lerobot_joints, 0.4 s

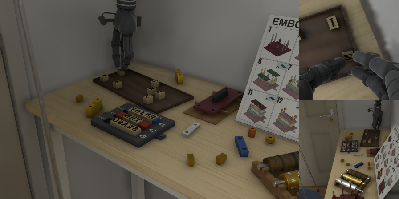R joints 65 11 -88 59 -70 -15 97, 848 43 46, -1 11 -99, 80 59 5, 10, tips 0 -17 176, 15 15 178, -15 16 178. Torso joints 894. Base. Camera -155 -378 423, 86 28 -43, 31 -95 -2
{"j1.pos": 65.0, "j2.pos": 10.7, "j3.pos": -88.0, "j4.pos": 59.1, "j5.pos": -70.4, "j6.pos": -15.0, "j7.pos": 97.4, "grip.pos": 7, "thumb_x.pos": 0.0, "thumb_y.pos": -17.1, "thumb_z.pos": 176.5, "index_x.pos": 15.2, "index_y.pos": 15.4, "index_z.pos": 177.8, "middle_x.pos": -15.2, "middle_y.pos": 15.5, "middle_z.pos": 177.9, "t1.pos": 894.4, "forward.pos": 0.0, "left.pos": 0.0, "turn_left.pos": 0.0}

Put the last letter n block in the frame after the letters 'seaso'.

{"j1.pos": 64.7, "j2.pos": 10.6, "j3.pos": -88.1, "j4.pos": 58.6, "j5.pos": -69.9, "j6.pos": -15.0, "j7.pos": 96.9, "grip.pos": 1, "thumb_x.pos": 0.0, "thumb_y.pos": -12.1, "thumb_z.pos": 176.5, "index_x.pos": 15.2, "index_y.pos": 11.5, "index_z.pos": 177.8, "middle_x.pos": -15.2, "middle_y.pos": 11.5, "middle_z.pos": 177.9, "t1.pos": 894.4, "forward.pos": -0.1, "left.pos": -0.1, "turn_left.pos": 0.0}
